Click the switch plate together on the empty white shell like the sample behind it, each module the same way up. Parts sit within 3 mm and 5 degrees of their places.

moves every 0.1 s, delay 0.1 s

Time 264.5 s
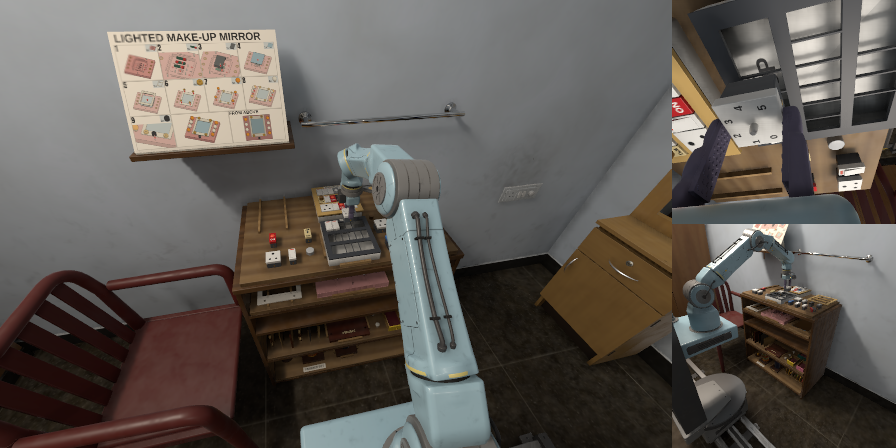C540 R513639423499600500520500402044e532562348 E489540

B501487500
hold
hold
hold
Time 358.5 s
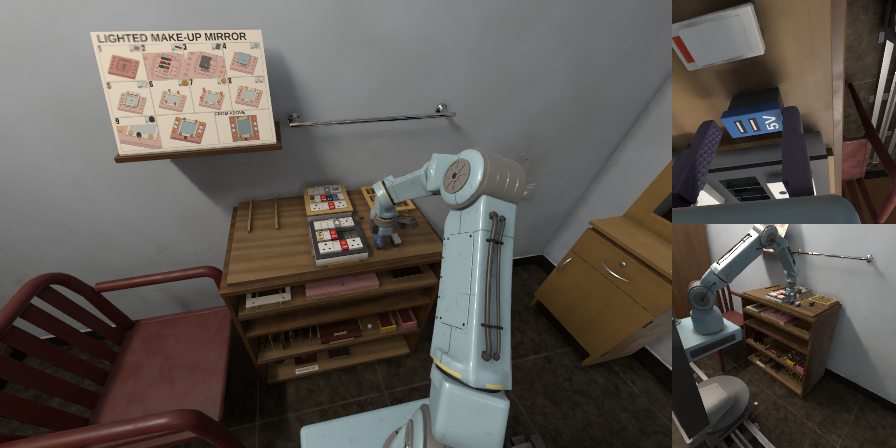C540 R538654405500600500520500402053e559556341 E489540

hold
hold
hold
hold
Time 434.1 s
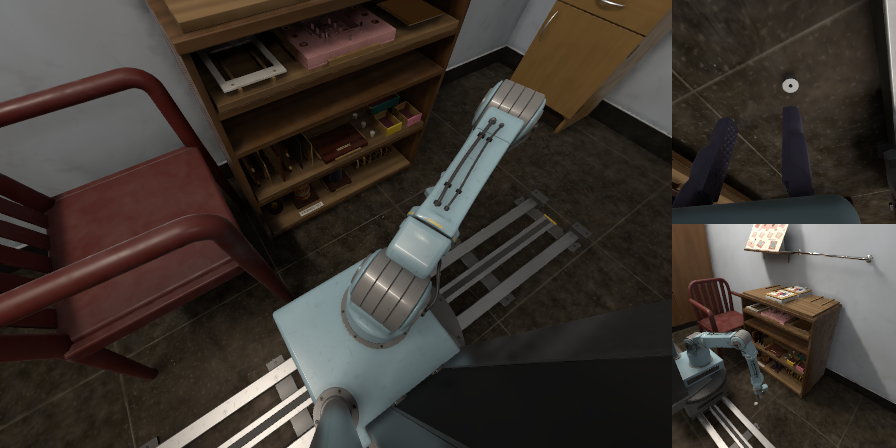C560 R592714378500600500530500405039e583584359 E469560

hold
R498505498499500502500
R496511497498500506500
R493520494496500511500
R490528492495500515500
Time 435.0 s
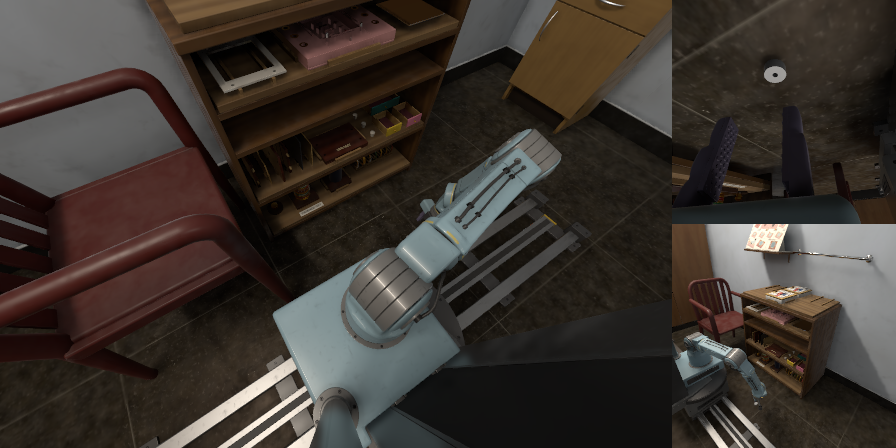C560 R585733372465593488531500405039e604613345 E469560

R491523493496501513500
R494514496498500508500
R498506499499500504500
hold
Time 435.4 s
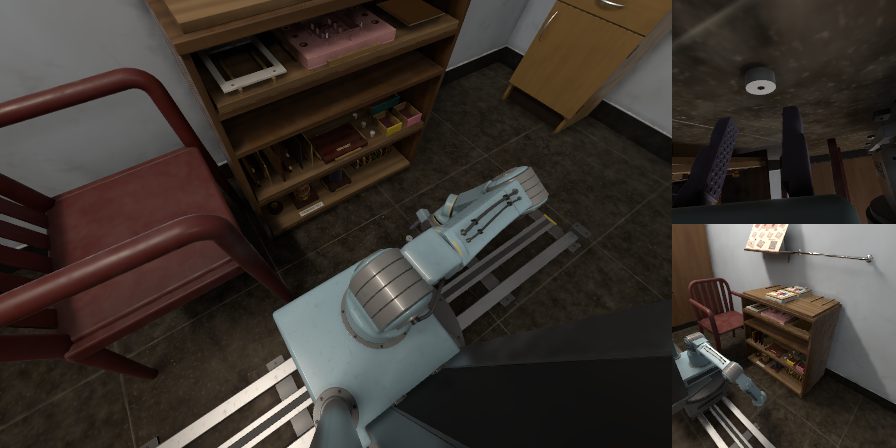C560 R582741370450585484531500405039e606626341 E469560

hold
R500500500
R500502500
R498508500
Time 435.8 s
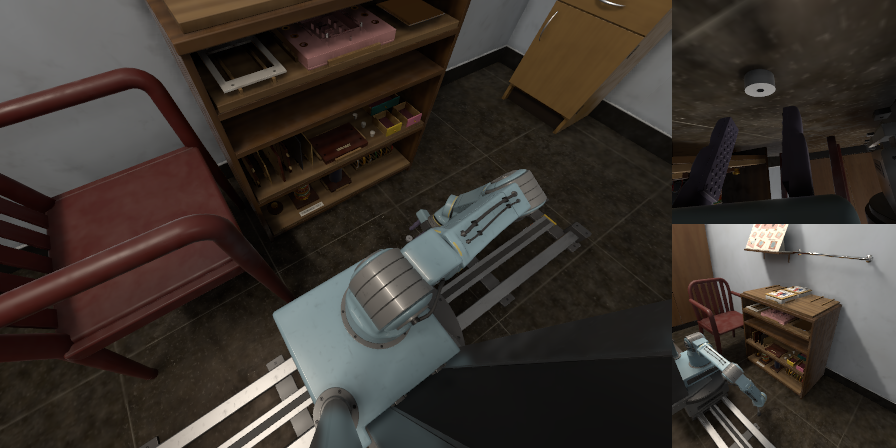C560 R582742370449585484530500405039e606626341 E469560

R496515500
R496516500
R496514499
R497512500
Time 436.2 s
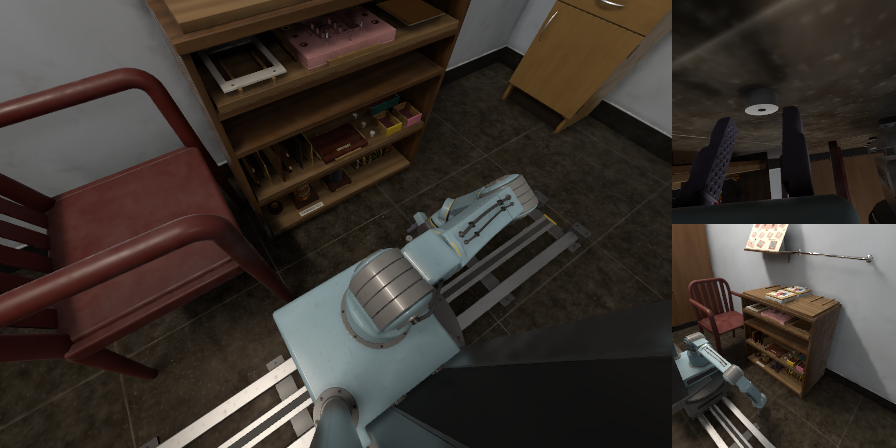C560 R580748370449585484530500405039e605632341 E469560

R496510500
R497506502
hold
hold
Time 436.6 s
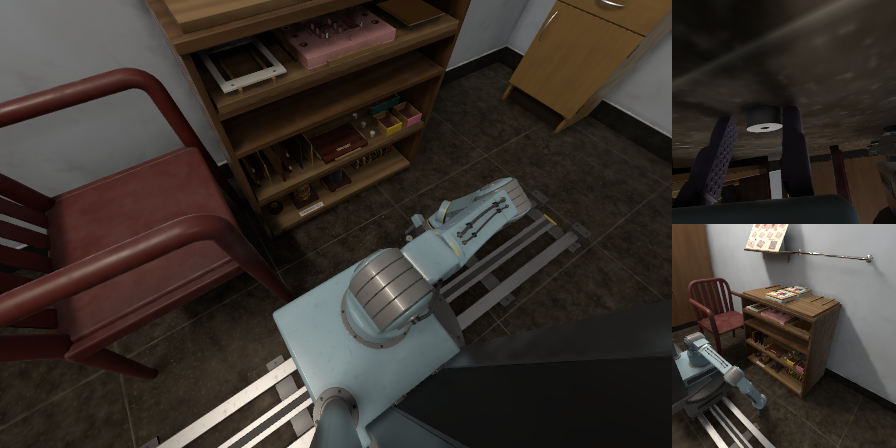C560 R579751371449585484530500405039e603635342 E469560

R500500501500500499478
hold
hold
hold
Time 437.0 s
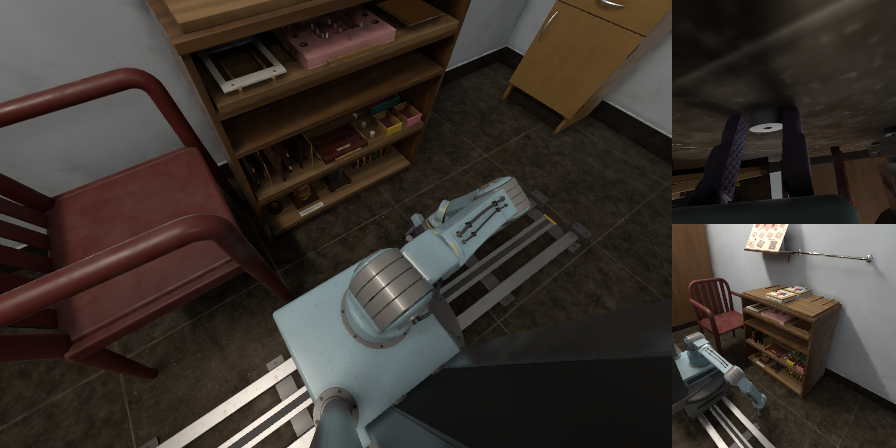C560 R579751371450585484530499405026e603634343 E469560

hold
hold
hold
hold
R500494500
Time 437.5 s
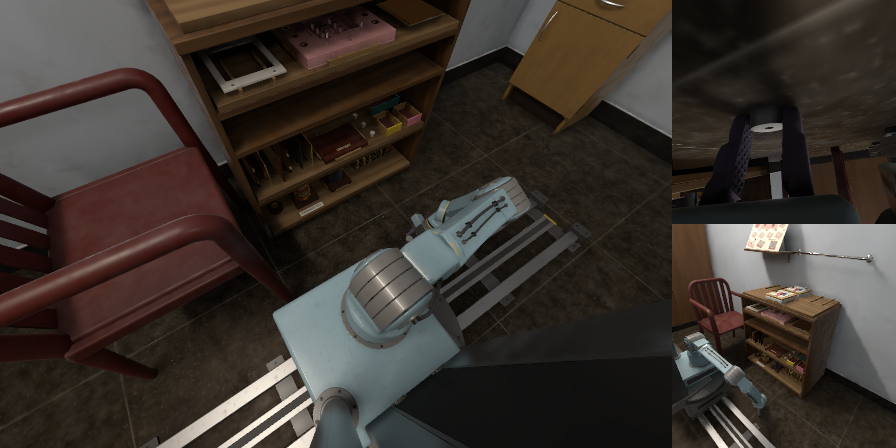C560 R579751371450585484530499405025e603634343 E469560

R500486500
R502477501501500498500
R503471501502500496500
R506468502503500491500
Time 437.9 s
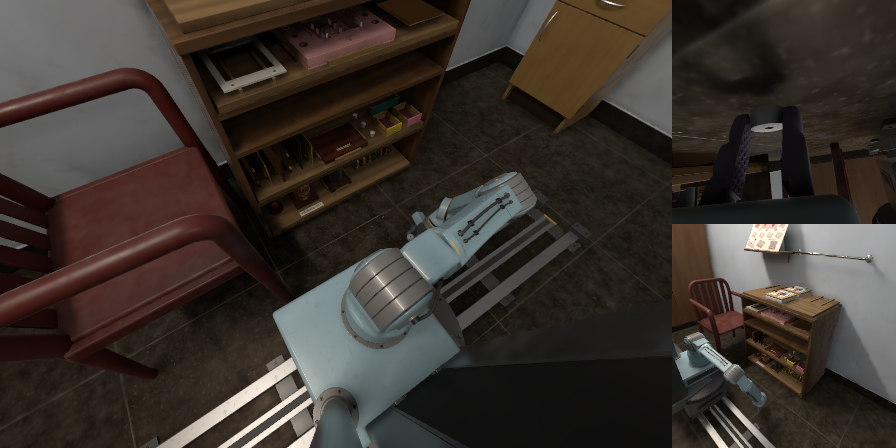C560 R580743371452586485530500405025e605624343 E469560

R508468503504500487500
R508466504505499484500
R509465504505499484500
R509465505505500484500
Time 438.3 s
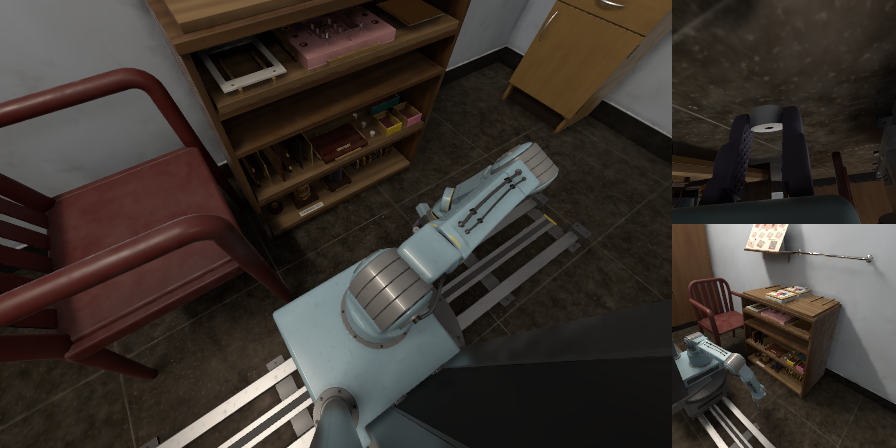C560 R583729372470595490531500405025e600601349 E469560

R509466504505500484500
R508468504504500485500
R508472503504500487500
R506480502503500491500
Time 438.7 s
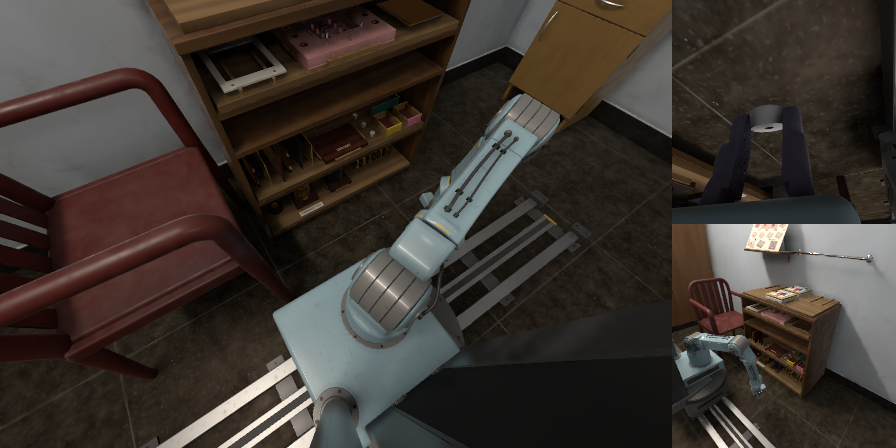C560 R587713374495600498530500405025e586583357 E469560

R503487502502500494500
R501495501
hold
hold
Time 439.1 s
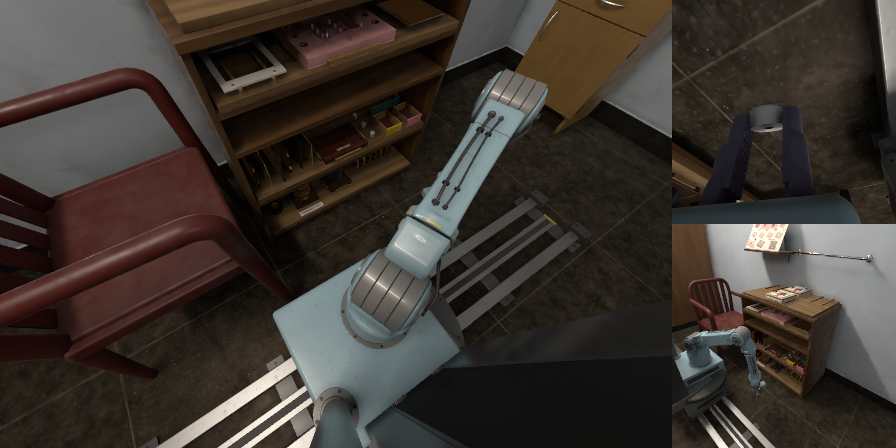C560 R588710375500600500530500405025e581579358 E469560

R500500500
hold
R500498500
R500496500e497495502
R500492500e497492503
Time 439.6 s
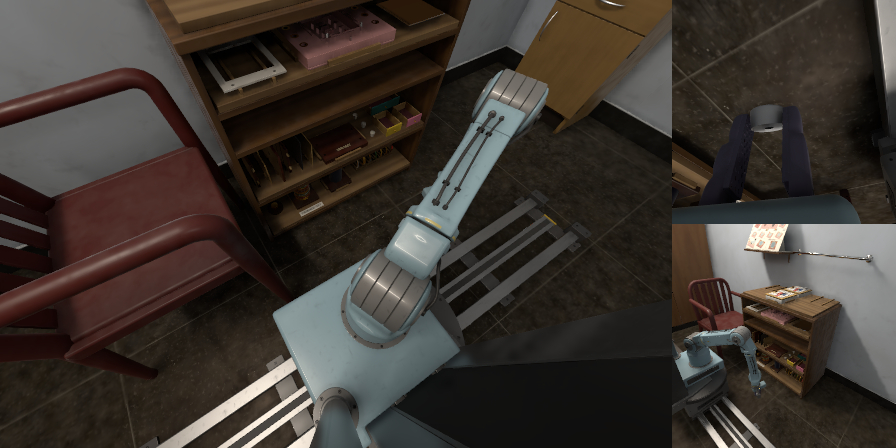C560 R588709374500600500530500405025e580578359 E469560

R500489500e499489501
R500486500e500486500
R500483500e500483500
R500480500e500480500
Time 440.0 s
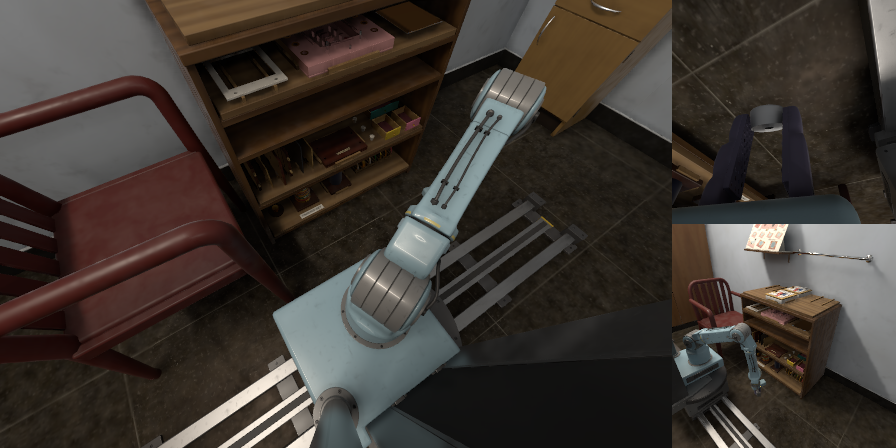C560 R588709375500600500530500405025e580578359 E469560

R500478500e500478499
R500476500e500476498
R500477500e500477499
R500479500e500479500
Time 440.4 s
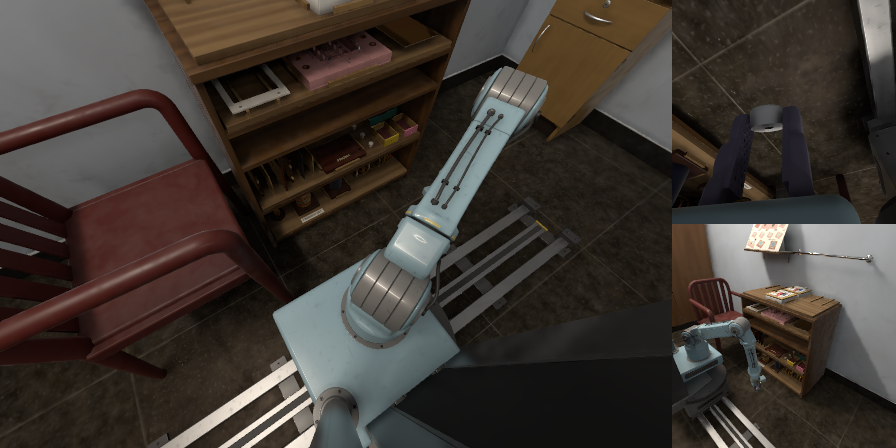C560 R588708374500600500530500405025e580577358 E469560

R500480500e500480500
R500481500e500480500
R500480500e500480500
R500479500e500479500
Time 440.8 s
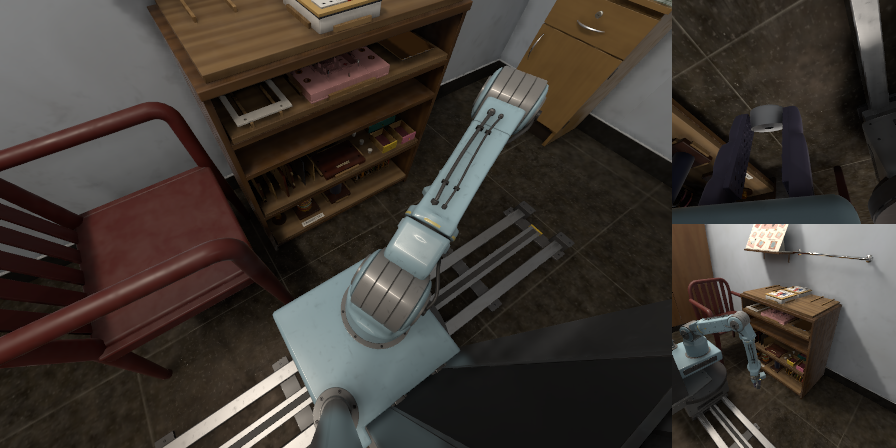C560 R588708374500600500530500405025e580578358 E469560

R500479500e500479500
R500480500e500480500
R500481500e500481500
R500482500e500481500
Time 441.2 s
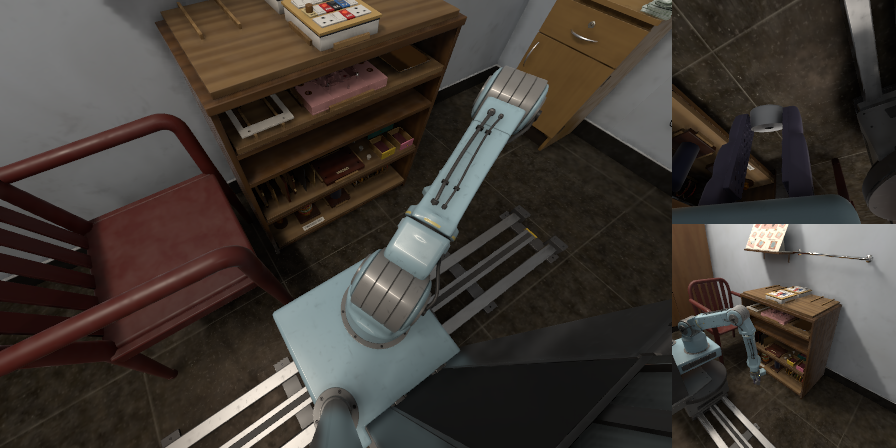C560 R588708374500600500530500405025e580577358 E469560

R500481500e500481500
R500481500e500481500
R500480500e500480500
R500481500e500481500
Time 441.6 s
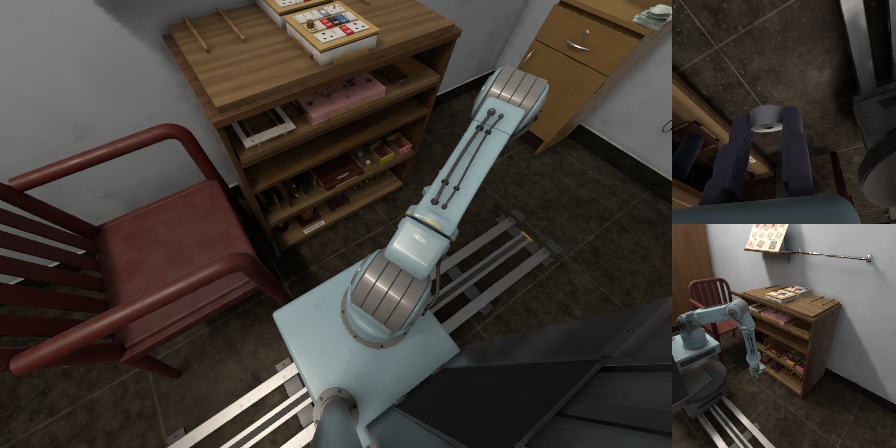C560 R588708374500600500530500405025e580577358 E469560

R500481500e500481500
R500480500e500480500
R500480500e500480500
R500481500e500481500
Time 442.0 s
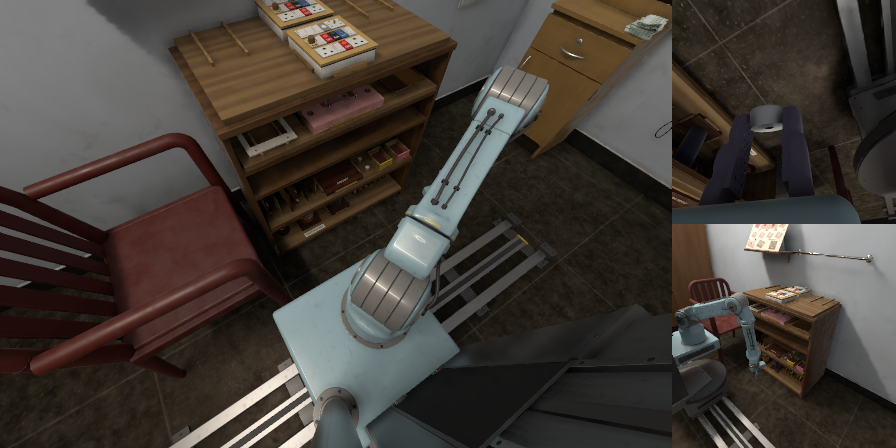C560 R588708374500600500530500405025e580577358 E469560

R500481500e500481500
R500481500e500480500
R500480500e500480500
R500481500e500480500
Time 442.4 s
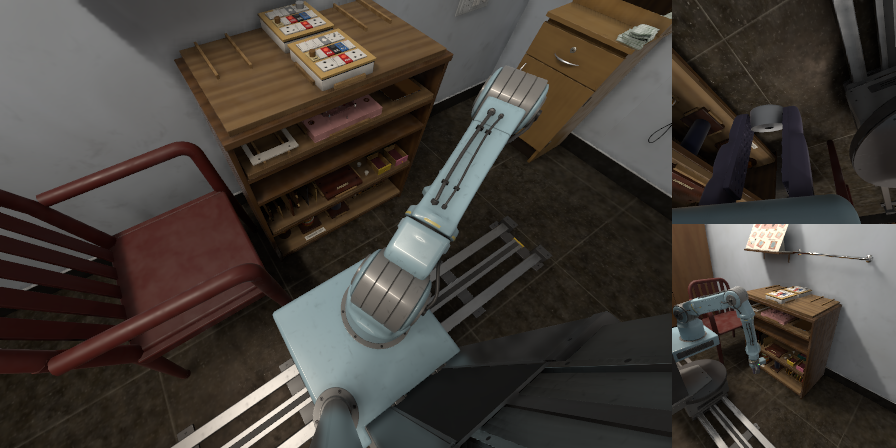C560 R588708374500600500530500405025e580577358 E469560

R500481500e500481500
R500481500e500481500
R500481500e500481500
R500482500e500482500
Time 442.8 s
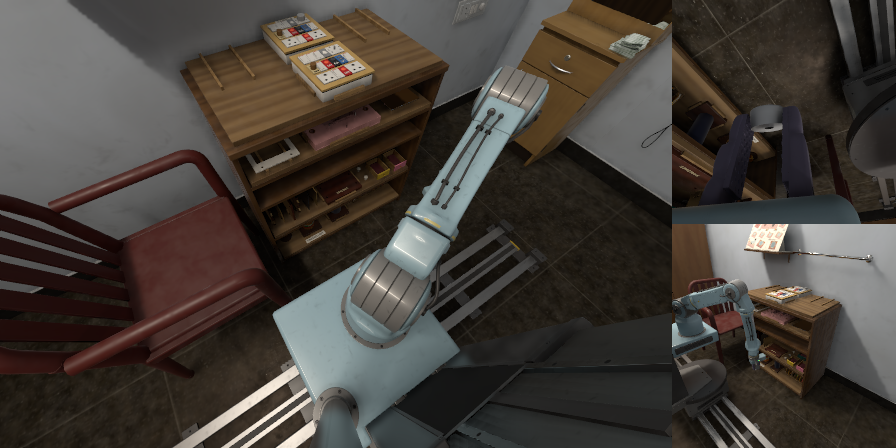C560 R588708374500600500530500405025e580577358 E469560

R500482500e500482500
R500481500e500481500
R500480500e500480500
R500480500e500480500
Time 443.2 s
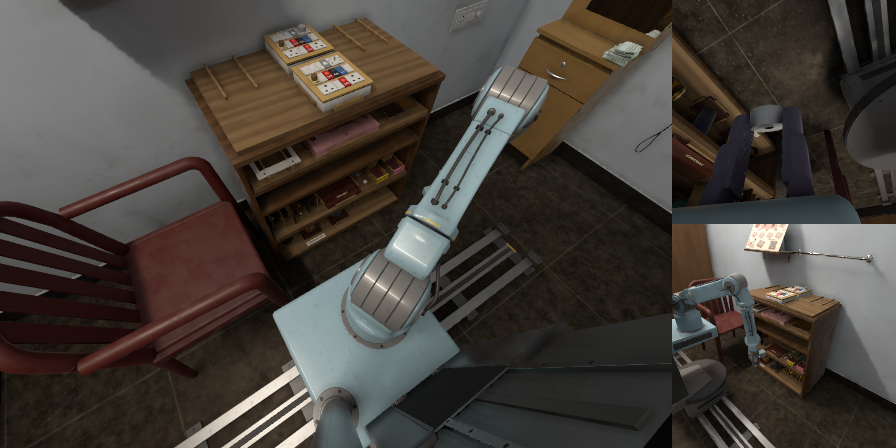C560 R588708374500600500530500405025e580577358 E469560

R500482500e500481500
R500482500e500482500
R500481500e500481500
R500481500e500481500
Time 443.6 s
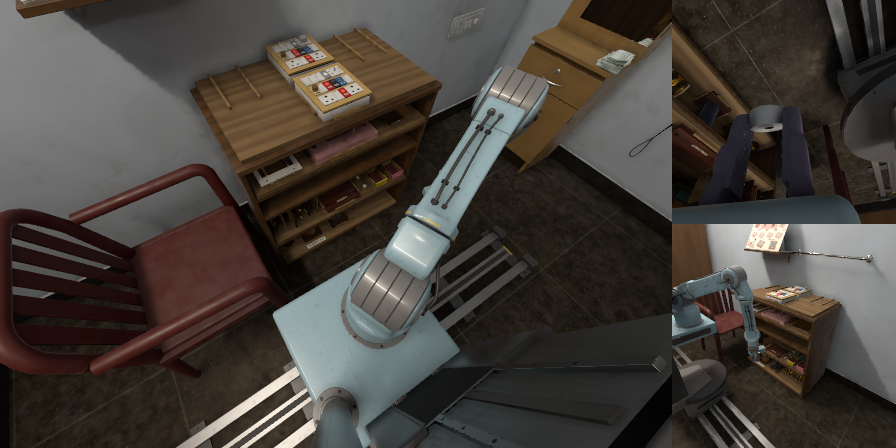C560 R588708374500600500530500405025e580577358 E469560

R500481500e500481500
R500482500e500482500
R500482500e500482500
R500483500e500483500
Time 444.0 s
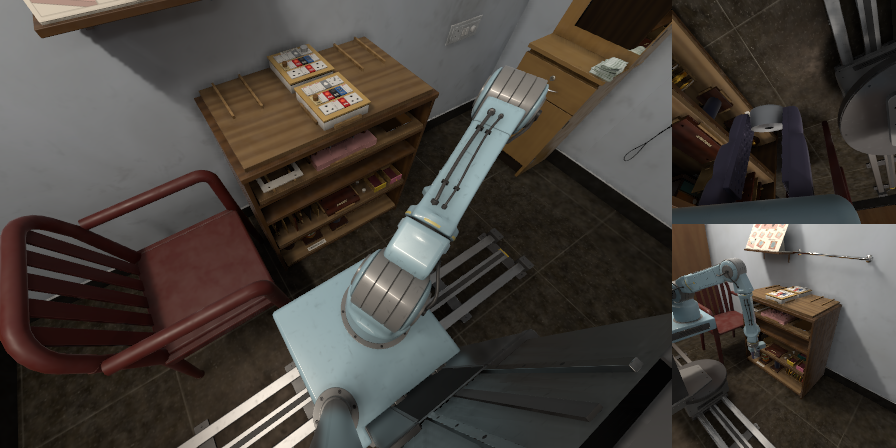C560 R588708374500600500530500405025e580578358 E469560

R500484500e500484501
R500487500e501487502
R500491500500500499500e501490502
R500495500e500494501
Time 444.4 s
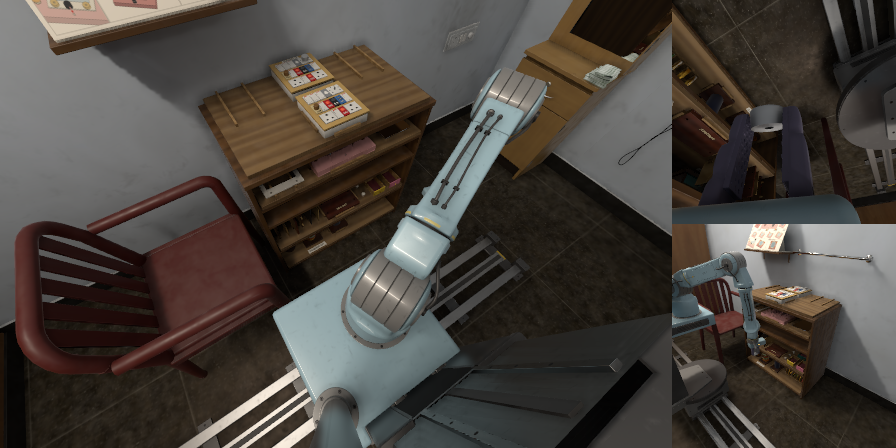C560 R588710374501600500530500405025e580579359 E469560

Re500497500
R500498500
hold
hold
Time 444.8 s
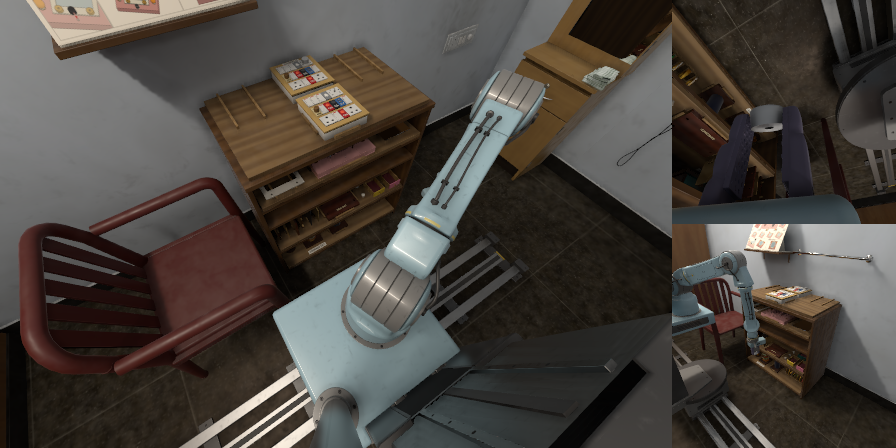C560 R588710374501600500530500405025e580579359 E469560

hold
B500493500
B500480500
B500464501
B501453501
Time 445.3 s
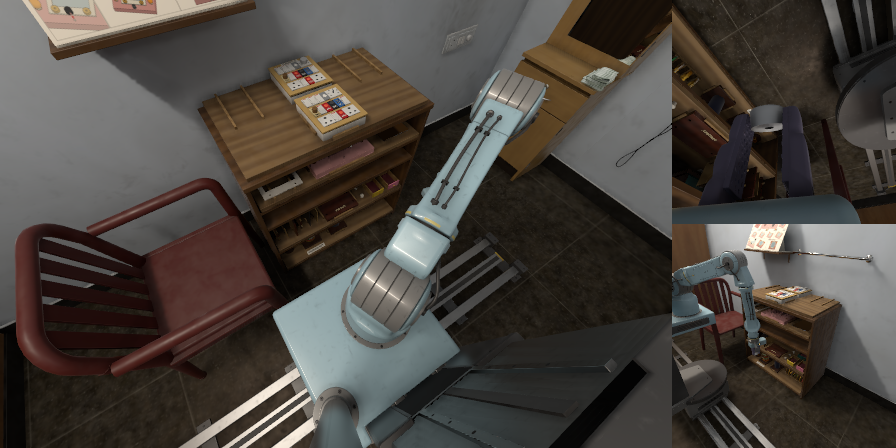C560 R588710374501600500530500405025e583579360 E469560

B501447501
B500448500
B500453500
B500463501
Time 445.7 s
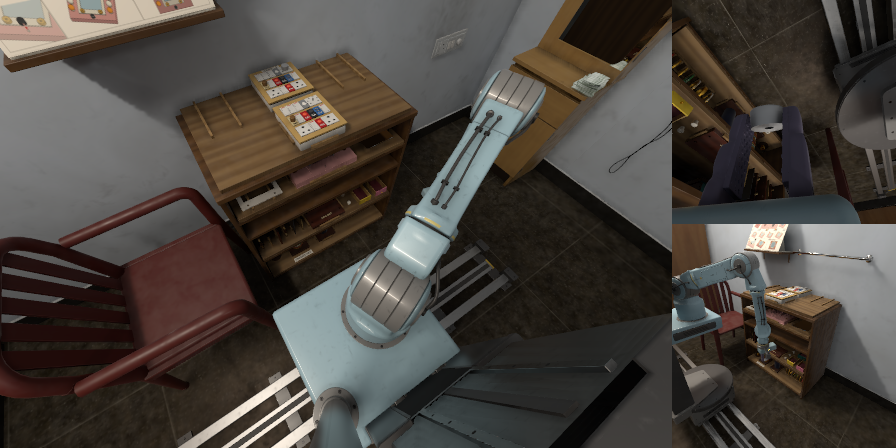C560 R588710374501600500530500405025e580579359 E469560

B500478501
B500492500
hold
hold
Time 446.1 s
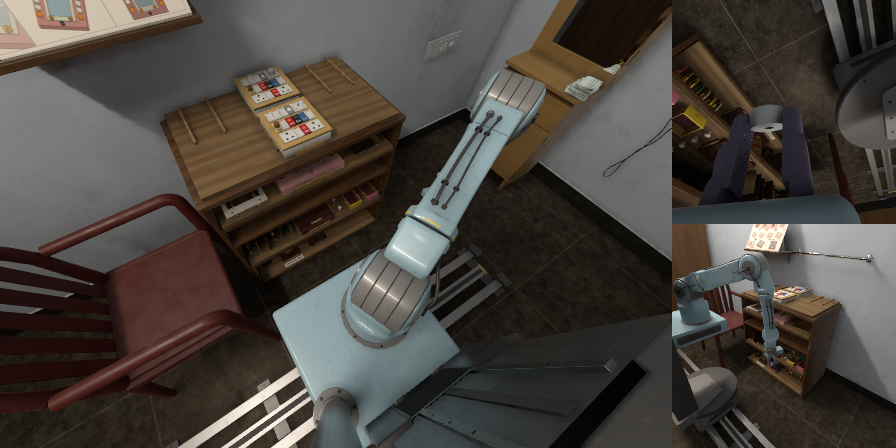C560 R588710374500600500530500405025e580579359 E469560

hold
hold
hold
E511488
E532464
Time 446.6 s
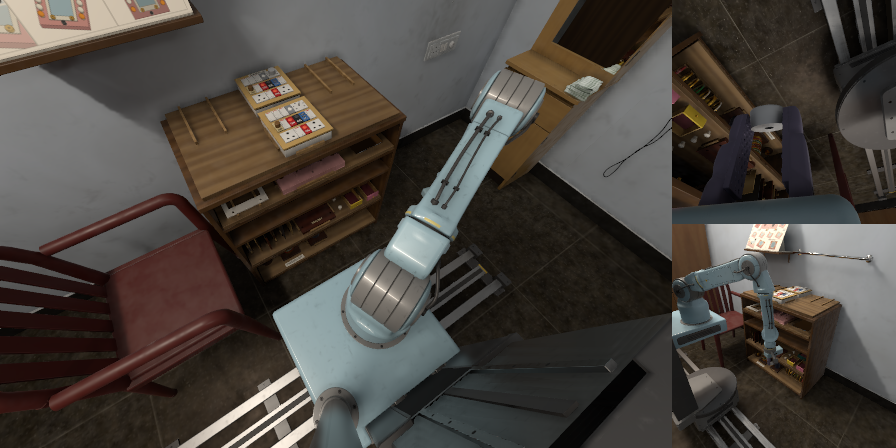C560 R588710374501600500530500405025e581579359 E469560

E555439
E565428
E555440
hold
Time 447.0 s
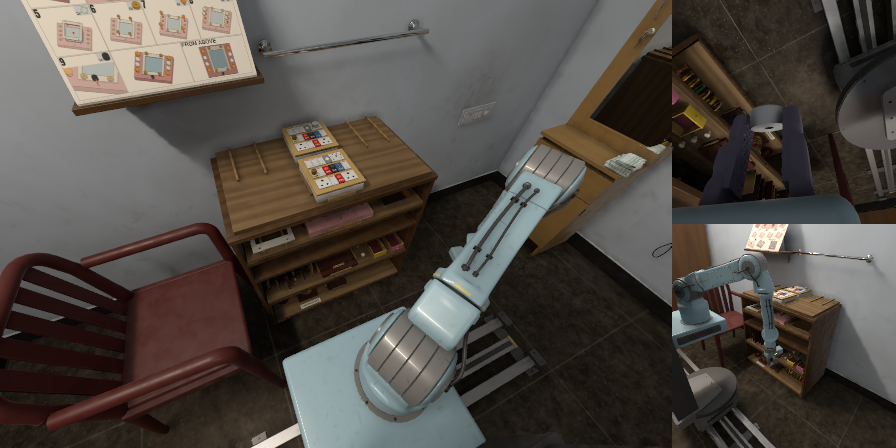C546 R617715349501600500509500400025e606584335 E481546

hold
R500500500500500500490
hold
hold
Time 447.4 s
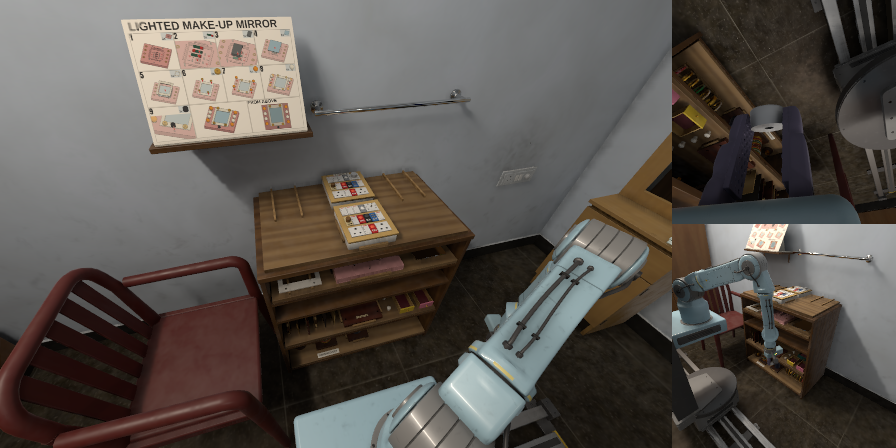C541 R626717338501600500501500400025e614586325 E486541

hold
hold
R498494501
R495486502
R492474504500499500500
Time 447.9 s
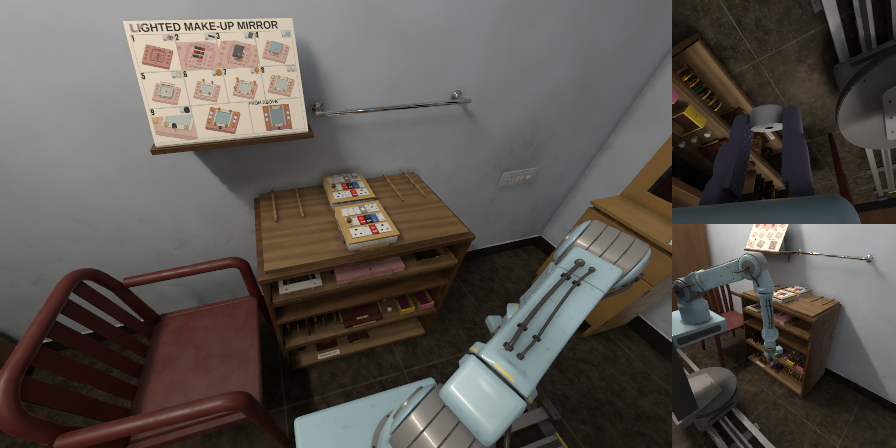C541 R625715338501600500501500400025e613583325 E486541

R489464506500498500500
R486455508
R484451508500498500500
R484451508
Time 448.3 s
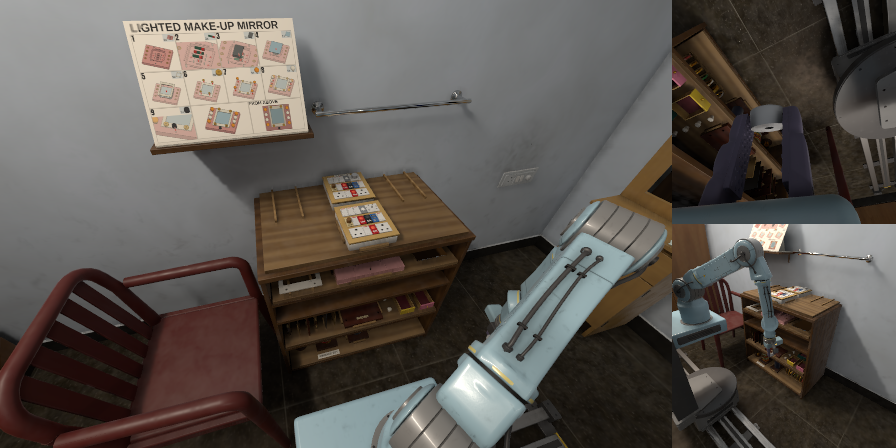C541 R620698341501600500503500400025e605566321 E486541

R484451508499498501500
R484450508
R485450508500498501500
R484451508
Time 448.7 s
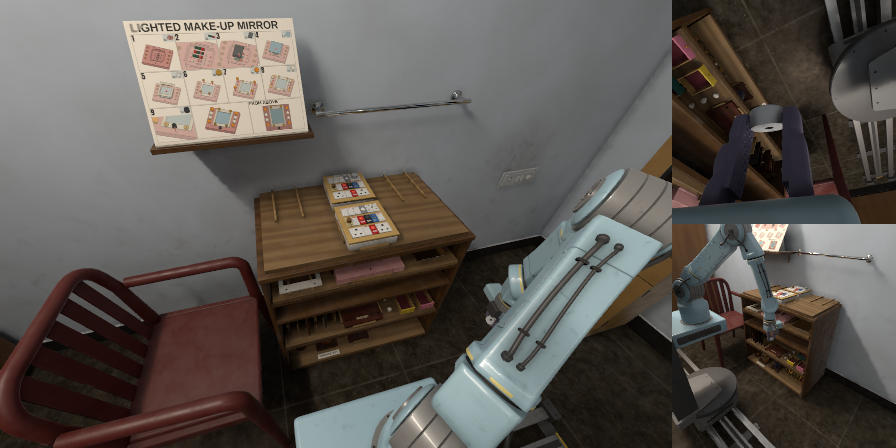C541 R613676344501600500506500400025e595549313 E486541

R484451508500499500500
R484451509500498500500e470471481
R484450509
R482452511500498501500
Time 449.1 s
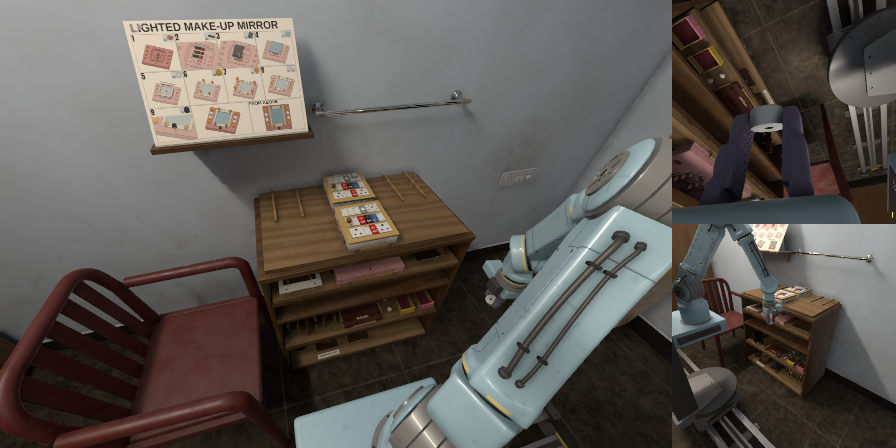C541 R606655348501600500509500400025e582536304 E486541

R479455514500498501500
R475458518500497500500
R472461522500497500500
R470468526499498500500
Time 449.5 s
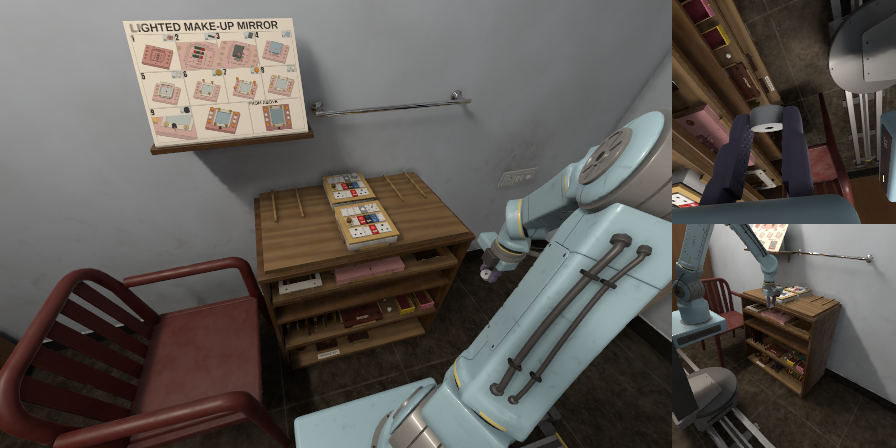C541 R597635355501600500513500401025e570529299 E486541

R468474530500498500500
R465482533500497500500
R464488535500497501500
R463496538500497501500
